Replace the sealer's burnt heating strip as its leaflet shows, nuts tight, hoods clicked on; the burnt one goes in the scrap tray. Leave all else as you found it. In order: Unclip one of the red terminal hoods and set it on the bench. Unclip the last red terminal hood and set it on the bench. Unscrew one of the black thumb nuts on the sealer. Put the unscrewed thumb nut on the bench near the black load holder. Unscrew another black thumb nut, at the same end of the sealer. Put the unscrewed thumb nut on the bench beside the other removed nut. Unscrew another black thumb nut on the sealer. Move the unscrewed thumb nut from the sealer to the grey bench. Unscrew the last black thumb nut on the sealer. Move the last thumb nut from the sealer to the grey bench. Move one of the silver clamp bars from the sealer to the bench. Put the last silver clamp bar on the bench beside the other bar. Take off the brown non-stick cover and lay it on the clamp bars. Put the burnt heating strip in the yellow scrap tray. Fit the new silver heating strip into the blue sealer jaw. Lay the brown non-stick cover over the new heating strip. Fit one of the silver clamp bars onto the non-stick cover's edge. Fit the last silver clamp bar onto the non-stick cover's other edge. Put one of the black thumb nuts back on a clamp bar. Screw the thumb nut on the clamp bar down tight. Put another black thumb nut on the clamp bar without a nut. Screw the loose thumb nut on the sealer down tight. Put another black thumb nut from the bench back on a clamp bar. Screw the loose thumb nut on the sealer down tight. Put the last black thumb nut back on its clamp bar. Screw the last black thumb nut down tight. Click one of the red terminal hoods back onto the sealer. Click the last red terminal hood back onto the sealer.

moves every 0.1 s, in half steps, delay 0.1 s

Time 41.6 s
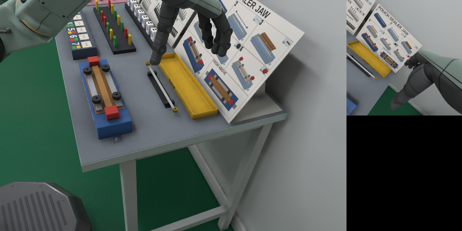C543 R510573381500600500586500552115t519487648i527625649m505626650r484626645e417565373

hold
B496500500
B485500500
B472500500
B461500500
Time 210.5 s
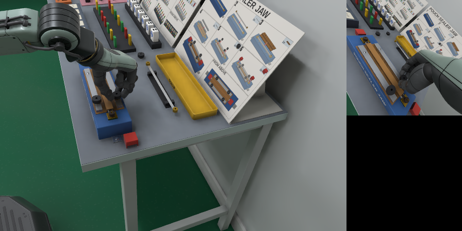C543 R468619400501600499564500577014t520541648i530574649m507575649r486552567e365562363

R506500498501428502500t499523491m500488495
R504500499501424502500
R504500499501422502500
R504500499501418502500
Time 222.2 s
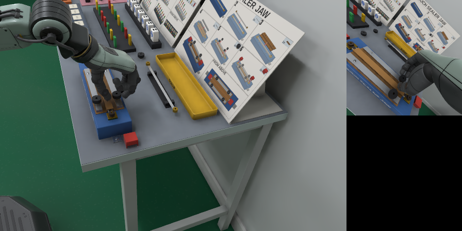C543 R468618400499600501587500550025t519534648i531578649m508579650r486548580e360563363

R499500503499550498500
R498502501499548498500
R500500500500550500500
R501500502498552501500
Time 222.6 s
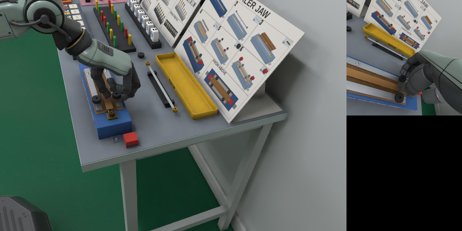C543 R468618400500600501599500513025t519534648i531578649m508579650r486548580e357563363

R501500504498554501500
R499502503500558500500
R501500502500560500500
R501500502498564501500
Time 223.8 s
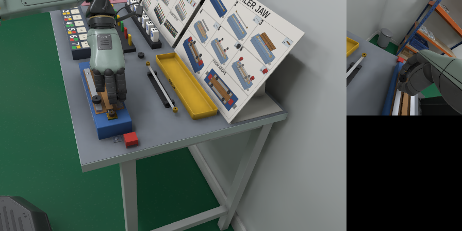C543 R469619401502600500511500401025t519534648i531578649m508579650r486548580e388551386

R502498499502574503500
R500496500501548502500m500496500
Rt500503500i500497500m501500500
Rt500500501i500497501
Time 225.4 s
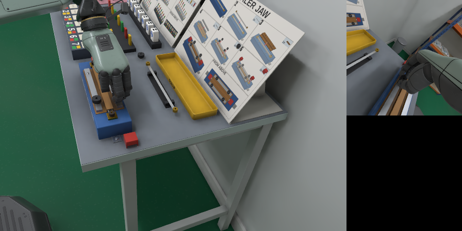C543 R468618401499600500557500418013t521541648i530572649m508574649r486550571e375558378

R498500497502426499500t500528489i498487496m499485494r500501498
R498500497500432500500t500527489i499488496m499486494r500502498
R499500496501436497500t500525490m499486494
R499500496502438499500t499524491i498489496m499487495
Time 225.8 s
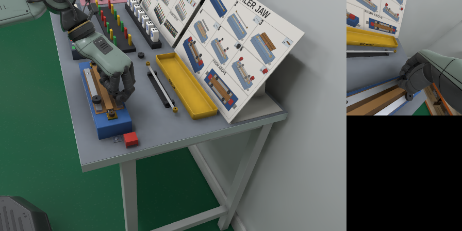C543 R468618401499600500592501461014t521541648i530573649m508574650r486551568e363562369

R499500496502442499500t499523492i498490497m500488495
R499500496502448499500t499522492
R499500496502450499500t499522492
R499500496500450500500t498521492i498491496m499488495
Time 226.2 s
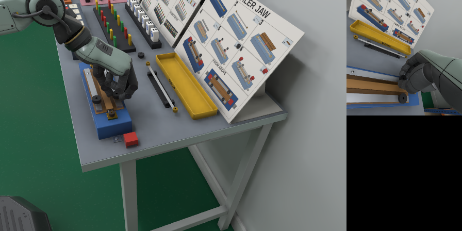C543 R468618401500600500600500505014t521540648i531573649m508574650r486552567e358563364

R502500496500450500500
R502500496502450499500t498522492i498490496
R501500494502450499500t500526490i498489496m500486494
R502500496500446500500t502530488i498487496m500484493
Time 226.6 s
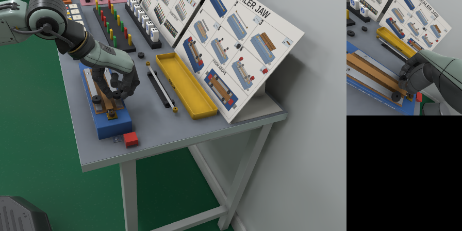C543 R468618401500600500591500542014t519540648i530572649m508575650r486552567e359563363

R502502496501444502500m499483492
R504502495501440502500
R504500495500436500500t502529488
R505500497500432500500
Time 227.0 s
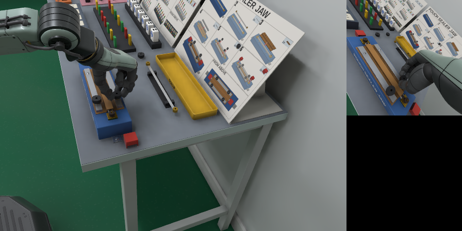C543 R468618400500600500564500577013t519541648i530572649m507575650r486552567e367561362

R505500497501426502500t502527489i498488496m500484493
R505500497499422503500
R505500497499420503500t501526490i498489496
R506500498501418502500
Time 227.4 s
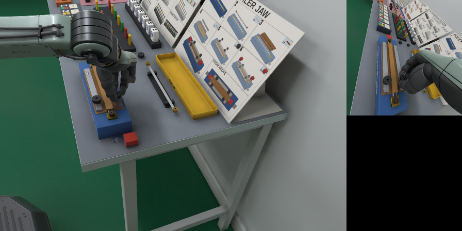C543 R468618400500600500513500599013t519541648i530572649m507575650r486552567e383557363

R504500499500416500500t501525491m500485494
R504500499500416500500t501524491
R506500501499416503500
R506500501498420501500i499490497
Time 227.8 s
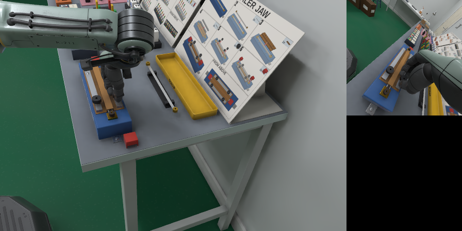C543 R468618400501600500451500587014t519541648i530572649m508575650r486552567e403546366

R504500502498426501500t501524491
R503498501498448501500
R503496501
R502494499500496500500t501522492i498491497m499486494
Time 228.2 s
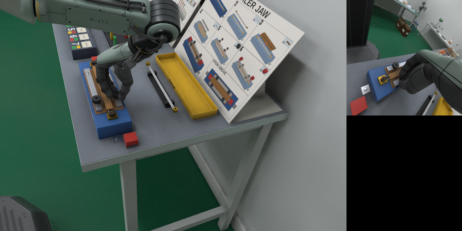C543 R469618400500600500414500551014t518541648i531572649m508575650r486552567e418533373

R500490500t501521493i498492497
Rt502520493
Rt501516495i499494498m500488495
Rt501513496i499496499m500490496
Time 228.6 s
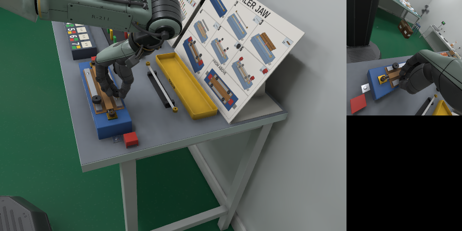C543 R469617400500600501413500549014t518540648i530572649m508575650r486552567e418533373

Rt501514495m500490495
R500498500i499496498
R502486499500502500500t502515495i499495498
R503470498500506500500t502518494i499494497m499488495
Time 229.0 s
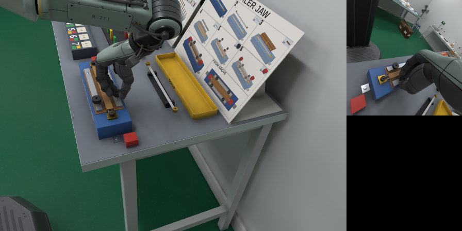C543 R469617400500600500413500549015t518540648i530572649m508575650r486552567e418533373

R510472493500522500500t503522492i499492497m499486494
R518486488500542500500t503525491i499490497m499485494
R523496485500554500500t503529489i498489497m499483493
R526500485501556502500t504532486i498487495m499481491
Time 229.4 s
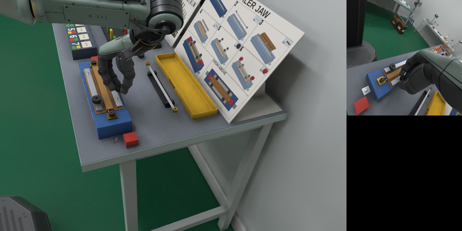C543 R471612399500600500423500564014t518540648i531572649m508575650r486552567e415536370

R526500485500554500500
R526500485500554500500t504530487
R525500486502556499500t504529488
R526500485501556497500t503528489
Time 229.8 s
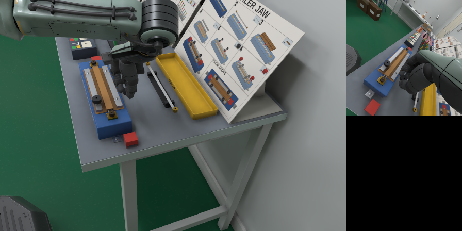C543 R477612395499600500457500590013t519542647i531572649m507575650r486552567e411540364

R525500484499554498500i497488496m500482492
R525500486500554500500t503527490i497489496m500483492
R525502486502556499500t503526490
R526500485501554497500t503525491i498490497m500484493
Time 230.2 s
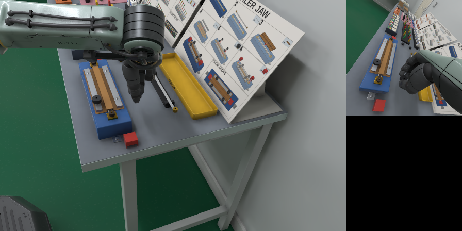C543 R483612392499600500499500600013t518541648i531572649m507575650r486552567e404546360

R526500485499554498500t503524491
R525500486499554498500
R525502486499554498500m500485493
R526502485499556498500t502523491
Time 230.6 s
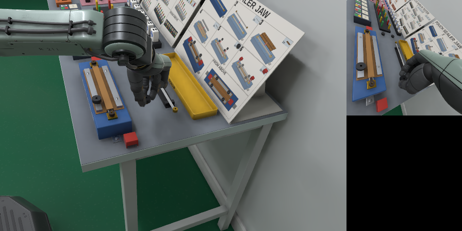C543 R489612389499600500540500592014t519541648i530572649m507575650r486552567e396551359

R526504485499556498500
R525506486499554498500
R525514486499554498500t503524491i498490496
R525526486499554498500
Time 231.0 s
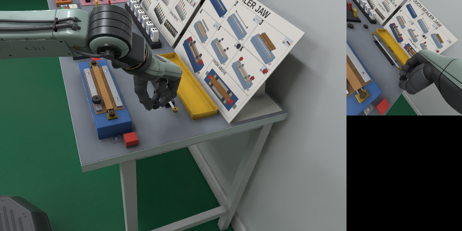C543 R495612385499600501575500566014t519541648i530572649m508575650r486552567e390554360

R520542490499542498500
R511558495498526497500t503526490i498489496m500484493
R505566497496512498500t503527490
R502562499497504499500m499483492
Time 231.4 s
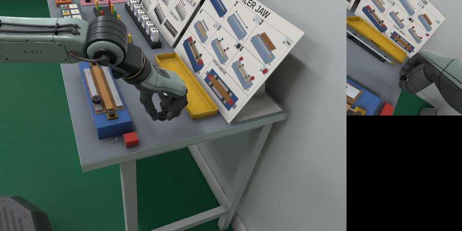C543 R499621383500600501592500539014t519541648i530572649m508575650r486552567e388555362

R500548500
R498532501t503525491i499490496m499485493
R498518501t501511497i500495499m500493498
Rt500499500i500501500m501500500
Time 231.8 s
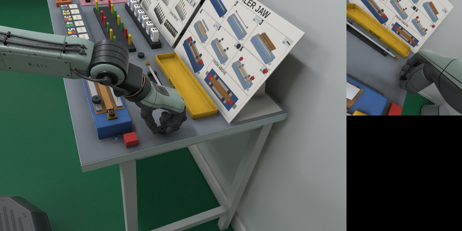C543 R499632383499600500593500537014t519540648i530572649m508575650r486552567e390554362

Rm501501500
Ri499501500
Rt500500499i500501500m500501500
Rt500499500i500502500m500502500
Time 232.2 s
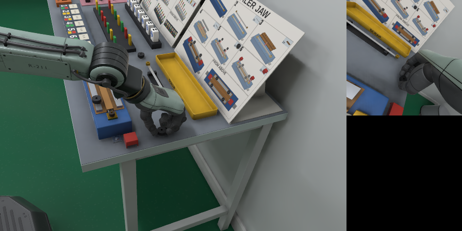C543 R499633383500600500593500537018t519538648i530573649m509577650r486552567e390554362

Rt500496500i500505500m500504500
Rm500504500
Rt500496500i500502500m500502500r500499502
Rt501498500i500501500r500498506
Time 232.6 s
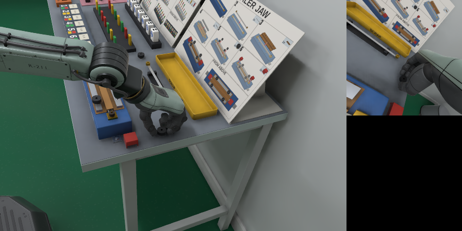C543 R499633383500600500593500537025t518535648i530577649m509580650r486552567e390554362

Ri501501501
Rt501499501i501502501m499499500r500499506
Rr500499506
Rr500499506
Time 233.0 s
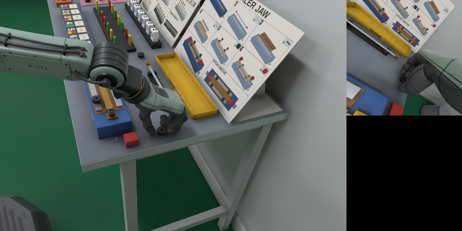C543 R499633383500600500593500537028t519533648i531579650m509581650r486550573e390554362

Rr500499504
R500484500r500499502
R500462500
R497438499
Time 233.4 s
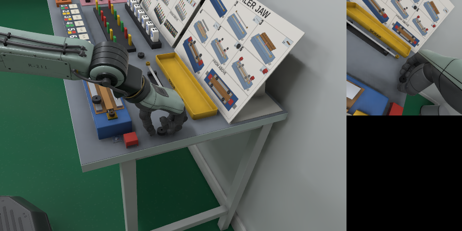C543 R499631383500600500593500537028t519532649i531580650m508580650r486549579e390554362

R496416501500502500500
R486422504500518500500
R472448509501538502500
R464470514501548502500
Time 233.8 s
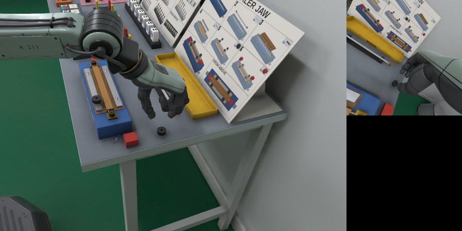C543 R498616383501600500595499532028t519532649i531580650m508580650r486548579e385556363

R461486513498550501500
R460498512498552501500
R461502513500552500500
R459500515500554500500
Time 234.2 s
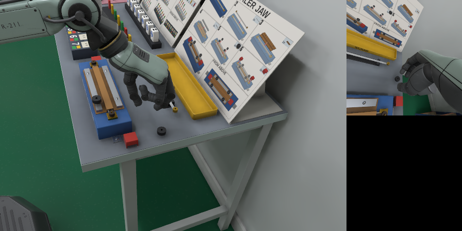C543 R489612386500600500600500494028t519532649i531580650m508580650r486548579e375559366

R458502513498554501500
R458502513498554501500
R458502516499554503500
R459500515499556503500
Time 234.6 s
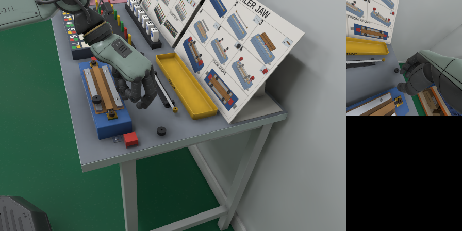C543 R480612388501600500589499454028t519532649i531580650m508580650r486548579e370560369

R458500513498556501500
R458502513498554501500
R459502515499554503500
R458502516499554503500
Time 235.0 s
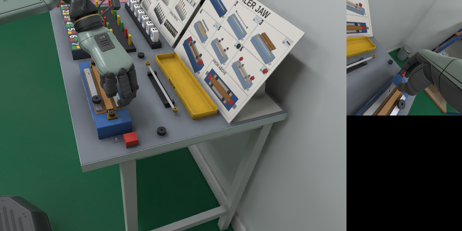C543 R471612391501600500562499421028t519532649i531580650m508580650r486548579e372560373

R459500515499556503500
R458502513499556503500
R458506513501554502500
R464514511501546502500
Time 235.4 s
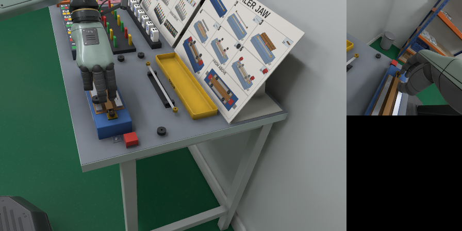C543 R462612394501600500524500403028t519532649i531580650m508580650r486548579e376557378

R479524509499528503500
R491530504499512503500
R496528501
R500520500t500504500i500496500m500496500
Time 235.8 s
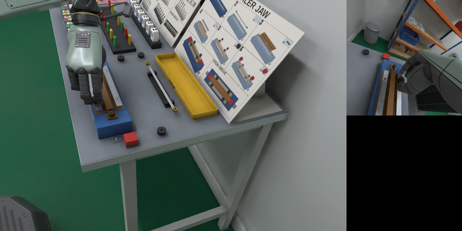C543 R456617396501600500500500400028t519532649i531580650m508580650r486548579e379556381

Rt500506500i500494500m500495500
Ri500494500m500494500
Rt500504499i499497499m500498499
Rt501512496i499495498m500494497r500500498
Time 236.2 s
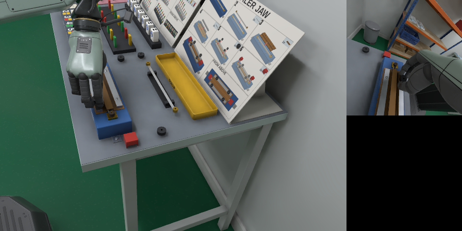C543 R456619396500600500500500400019t519537649i531575650m508576650r486548579e379556381

Rt501510497r500500496
Rt501512496i499495498m500493497
Rt502517494i499492497m500491496r500500496
Rr500500497
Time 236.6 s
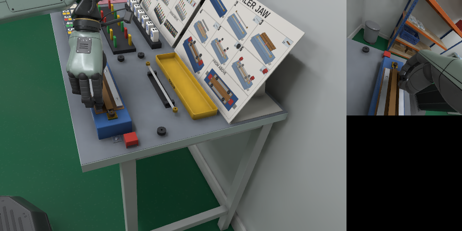C543 R456619396500600500500500400015t520540648i530573649m508575649r486548576e379556381

Rt502518494i499491497m499490496r500500497
Rt502519493m499489496r500501497
Rr500501497
Rt502519494r500501497
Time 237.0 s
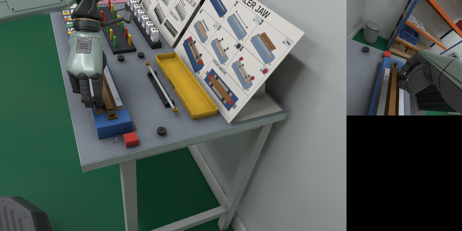C543 R456619396500600500500500400014t520541647i531572649m508574649r486549572e379556381

Rt501518494m500490496r500501497
hold
Rt501516495i498492498m500491497r500501498
Ri498493498m500492497r500502499
Rt501515495
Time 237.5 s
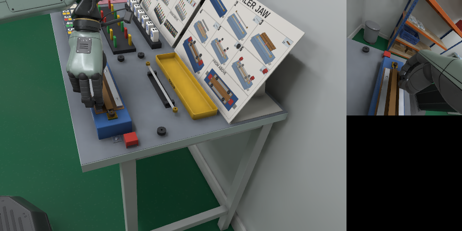C543 R456619396500600500500500400014t520540648i531573649m508574650r486550568e379556381

R500498500500496500500t501513496i499494498m500493497
R499498498500468500500t501512496
R497498499500436500500i499495498
R496498498500420500500t501513496
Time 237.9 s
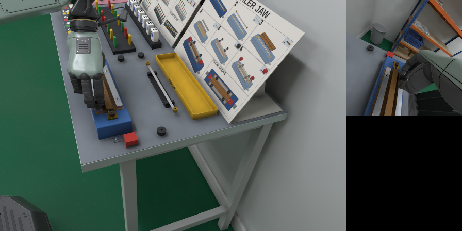C543 R456619396500600500518500402014t520540648i530573649m508574649r486552567e376557379

R496498498502418499500t501516495i499493498m500492497
R496498498501420497500t501521493i499490497m500490496
R498500497501422497500t501522492i499489496m499489495
R498498497500426500500t500522492
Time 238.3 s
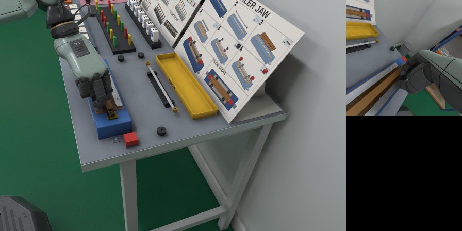C543 R456619396500600500572500431014t521540648i531573649m508574649r486552567e360562369

R498498497502430499500t500521493i498490497
R498498497502436499500t500520493m500490496
R498498497501442497500i498491497
R499500498501446497500t500518494m500491497
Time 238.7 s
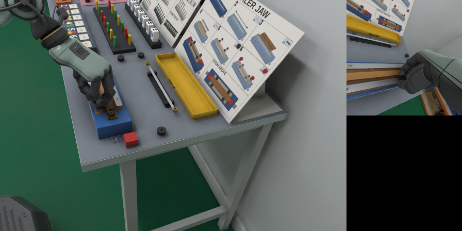C543 R455619396499600499597501476013t520541648i531573649m507574649r486552567e349564361

R501498497502450499500t499516495i498491498m500492497
R501498497503452501500t499515495i498492498
R501500497502452499500t499514496i499493498m500493497
R501500497500452500500t499512497i499494498m500494498
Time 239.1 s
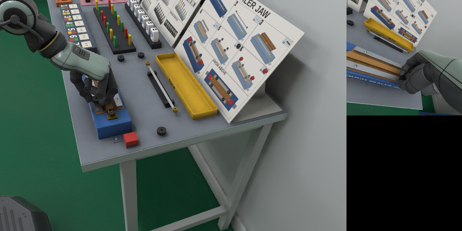C543 R455619395500600500599500515014t520540648i531573650m508574649r486552568e345564359

R501500497501454502500t499511497i499495498m500495498
R501500497501454502500t498509497i499496498m500496498
R501500497501450502500t498507498i499497499m500497499
R501500497501446502500t498506498
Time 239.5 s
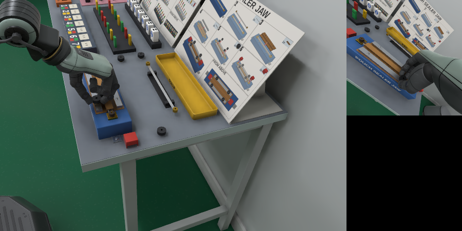C543 R455619395500600499587500550014t520540648i531573649m508574650r486552567e346564360

R501500497503444501500t498509497i499495499m500495498
R501500497501440502500t499510497i499494498m500494498
R502500499501434502500
R502500499501428502500
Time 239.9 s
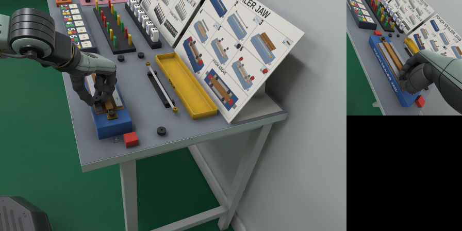C543 R455619395501600499556500583014t519540648i531573650m508574650r486552568e355563361

R503500498499424503500
R503500498499420503500
R502500499499416503500t499510497
R502500499499414503500
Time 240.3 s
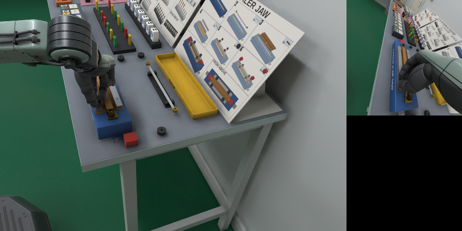C543 R456619395502600500499500600014t519540648i531573649m508574650r486552568e372560361

R503500501501412504500t499511497
R503500501501412504500
R503500501499418503500
R501498502499448503500
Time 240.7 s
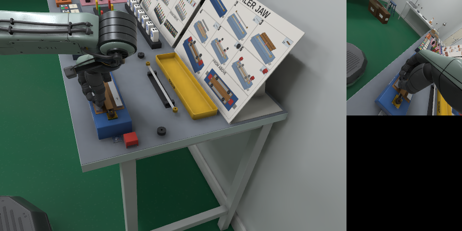C543 R456619395501600501437500578014t519540648i531573649m508574650r486552568e392553364

hold
R500500500498498501500
Rt499509497
Rt499507498i499496499m500495498
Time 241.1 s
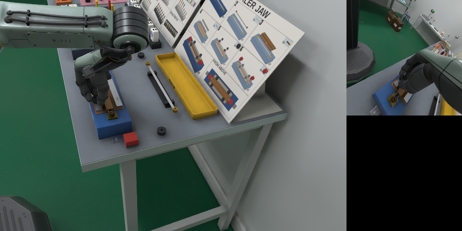C543 R456619395501600500426500567014t519540648i531573649m508574650r486552568e398549367

hold
R501498502t499506498i499497499m500496498
Rt500502500i500499500m500499500
Rt500500499i500500499m500501500
Rt500499500i500501500
Rm500501500
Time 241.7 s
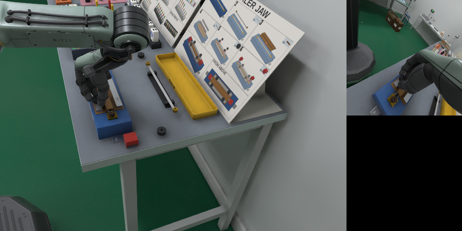C543 R456619395500600500426500567017t520539648i531574649m508575650r486552568e398549367

Rt500499500i500501500m500501500
Rt500498500i500502500m500503500
Rt500497500i500503500
Rt500498500i500503500
Ri500501500r500499502
R500500500500504500500t500499500r500498506
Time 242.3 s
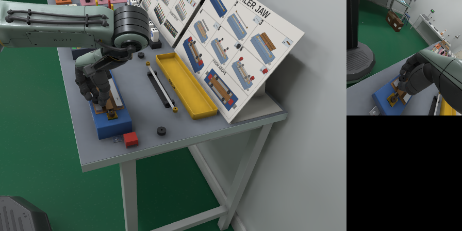C543 R456619395500600500426500567023t519536648i531578650m508579650r486552568e398549367

R499500498500532500500t500498500r500499506
R499500498500566500500r500499507
R496500498500584500500i500501501r500499506
R496500498502588499500r500498505
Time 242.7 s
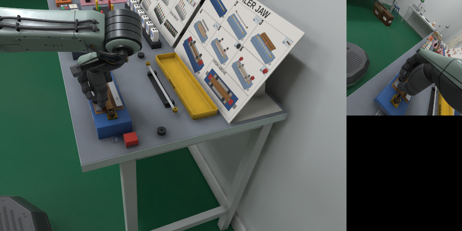C543 R457619395500600499446500584025t519534648i531578650m508579650r486550574e393552364

R497500499502586499500
R498500501502586499500i499500500
R498500501501584497500r500500501
R497500499499580498500
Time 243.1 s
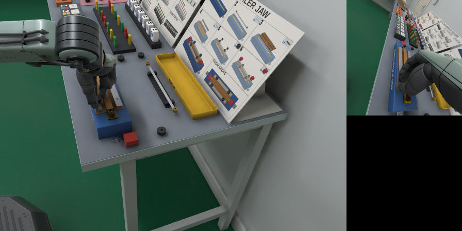C543 R456619395499600500510500600026t519534648i531579651m508579650r486548579e373560361

R498500501499574498500
R498500501501570497500
R498500501501564497500
R498500501499558498500
